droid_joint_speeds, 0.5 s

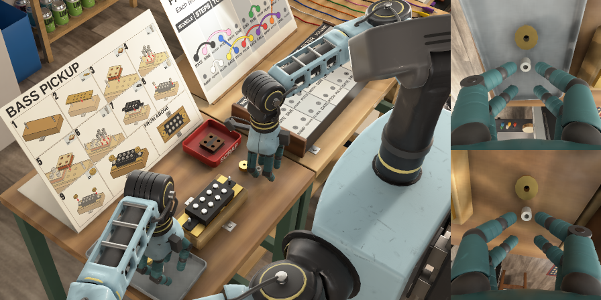R joints 84 53 -99 123 -97 84 -35, 361 -171 27, -9 -3 -100, 26 -97 0, 22, tips 18 -19 131, 19 19 131, -19 19 131, -19 -19 131. L joints 72 52 -85 121 -99 89 -21, 369 160 30, -9 0 -100, 1 -100 0, 22, tips 19 19 131, 19 -19 131, -19 -19 131, -19 19 131. Torso joints 638. Base. Camera -73 584 1016, 40 -55 -73, -80 -60 1

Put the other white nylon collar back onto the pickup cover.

[-0.02, -0.01, -0.01, -0.02, -0.02, -0.02, 0.00, 0.80, 0.000, 0.000, 0.000, 0.000, 0.000, 0.000, 0.000, 0.000, 0.000, 0.000, 0.000, 0.000, -0.02, 0.00, -0.01, -0.01, -0.02, -0.02, 0.00, 0.80, 0.000, 0.000, 0.000, 0.000, 0.000, 0.000, 0.000, 0.000, 0.000, 0.000, 0.000, 0.000, 0.000, 0.000, 0.000, 0.000]
